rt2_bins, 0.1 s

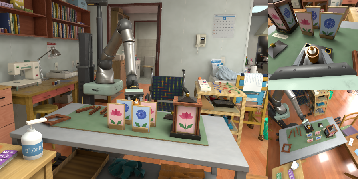R 403 -442 60, 32 -77 -55, -92 -39 0, 55. Base. Camera 660 -1552 395, -23 95 -20, 97 24 2

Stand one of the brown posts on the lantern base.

0 125 134 133 136 129 125 127 128 128 128
